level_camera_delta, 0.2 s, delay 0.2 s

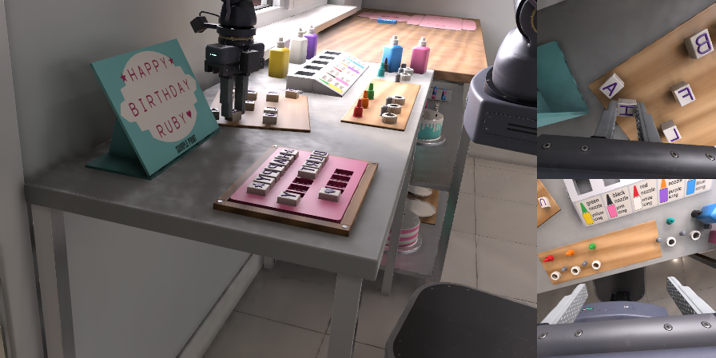R 327 52 1337, 0 100 0, 48 0 88, 110. L -47 295 1026, 0 100 0, 64 0 77, 25. Camera 322, 2 39 92, 100 -6 0

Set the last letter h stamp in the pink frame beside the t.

R500500500 L501477499500499500491
